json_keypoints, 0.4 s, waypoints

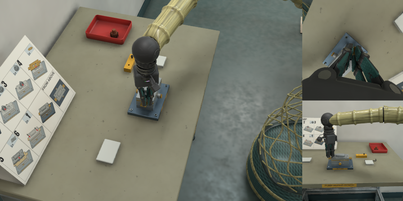R 872 142 94, 0 -1 -100, 100 7 0, 8. Camera 931 1039 1132, -6 -65 -76, -100 8 0
{"arm": {"points": [872.0, 143.1, 214.2, 858.1, 141.3, 94.2, 886.0, 143.3, 94.2]}}

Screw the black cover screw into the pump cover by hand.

{"arm": {"points": [888.8, 136.1, 213.9, 881.9, 142.6, 93.9, 895.1, 127.5, 94.0]}}
